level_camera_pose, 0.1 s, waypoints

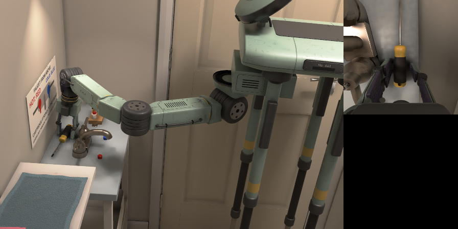R -364 931 1468, -14 99 2, -98 -14 14, 46. Camera 954, 3 49 87, 100 -6 0
R409733617486599502402486514046

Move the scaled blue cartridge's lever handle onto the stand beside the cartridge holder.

R410716617485599502402485512046
